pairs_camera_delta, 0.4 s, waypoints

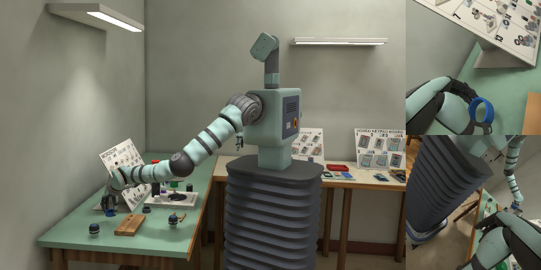R 214 73 1968, -2 98 18, -36 16 -92, 59, tips 12 -10 103, 12 88 104, 5 37 62. L -394 325 1454, -2 99 17, 80 12 -58, 38, tips 13 -10 104, 20 -61 105, 6 -60 105. Base. Camera 631, 2 -98 -17

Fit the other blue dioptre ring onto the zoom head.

R: position x=+0 y=+0 z=-1 grip=+1 thumb thumb_x=+0 thumb_y=+0 thumb_z=+0 index index_x=+0 index_y=+1 index_z=+0 middle middle_x=+0 middle_y=+1 middle_z=+2 | L: position x=+4 y=-75 z=-6 rotation rx=+0.1 ry=+5.6 rz=+2.6 grip=-15 thumb thumb_x=+1 thumb_y=-12 thumb_z=-1 index index_x=-1 index_y=+7 index_z=-1 middle middle_x=+0 middle_y=+6 middle_z=-2 | base forward=+0 left=+0 turn_left=+0.0
